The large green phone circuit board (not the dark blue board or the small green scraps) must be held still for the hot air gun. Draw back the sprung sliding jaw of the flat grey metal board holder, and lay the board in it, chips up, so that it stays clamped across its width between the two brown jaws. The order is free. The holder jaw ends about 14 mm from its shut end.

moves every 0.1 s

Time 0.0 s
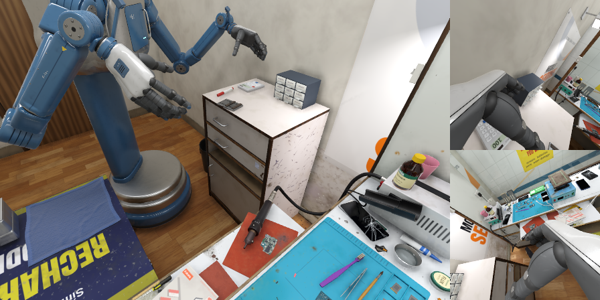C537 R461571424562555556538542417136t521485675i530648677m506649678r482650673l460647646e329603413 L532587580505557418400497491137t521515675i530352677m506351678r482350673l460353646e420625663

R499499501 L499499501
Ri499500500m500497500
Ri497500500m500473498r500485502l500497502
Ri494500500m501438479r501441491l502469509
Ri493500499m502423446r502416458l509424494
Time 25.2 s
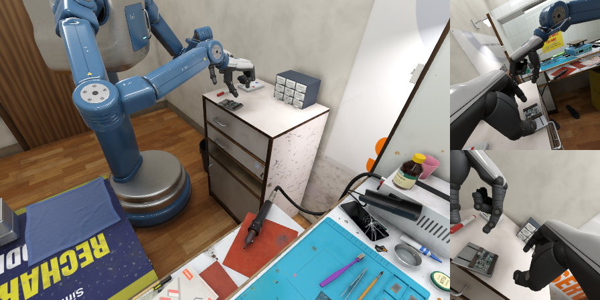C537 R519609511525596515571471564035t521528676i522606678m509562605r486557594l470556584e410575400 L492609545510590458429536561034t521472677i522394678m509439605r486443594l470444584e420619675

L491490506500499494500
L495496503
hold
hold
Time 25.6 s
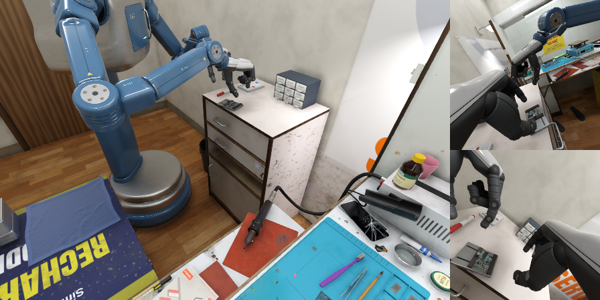C537 R519609511526596515571471564035t521528676i522606678m509562605r486557594l470556584e410575400 L491608546513590459430538560034t521472677i522394678m509439605r486443594l470444584e418620676

hold
hold
L499499501500500499500
hold
hold
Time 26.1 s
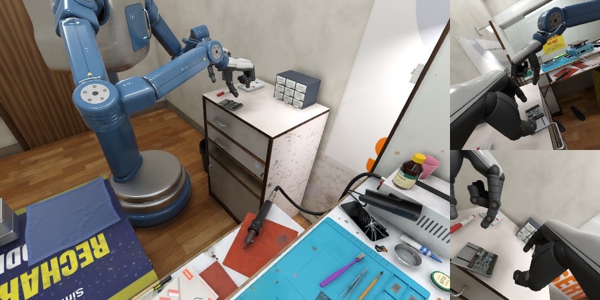C537 R519609511526596515571471564035t521528676i522606678m509562605r486557594l470556584e410575400 L491608546514590459430538560034t521472677i522394678m509439605r486443594l470444584e418620676

hold
hold
hold
hold
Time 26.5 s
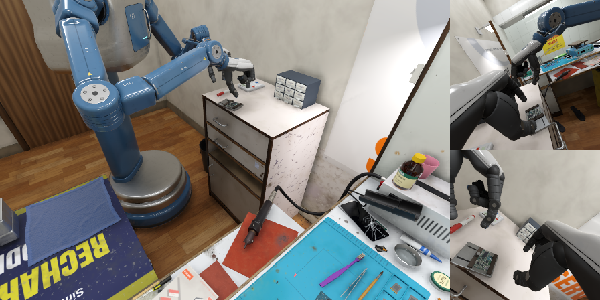C537 R519609511526596515571471564035t521528676i522606678m509562605r486557594l470556584e410575400 L491608546514590459430538560034t521472677i522394678m509439605r486443594l470444584e418620676

hold
hold
hold
hold
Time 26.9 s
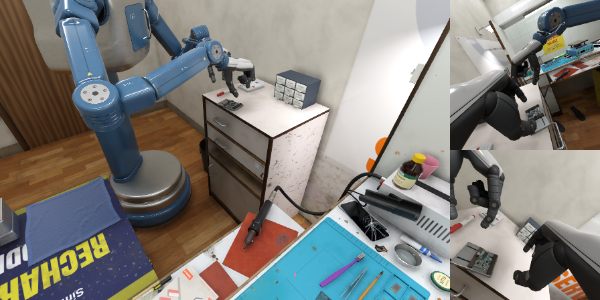C537 R519609511526596515571471564035t521528676i522606678m509562605r486557594l470556584e410575400 L491608546514590459430538560034t521472677i522394678m509439605r486443594l470444584e418620676

done
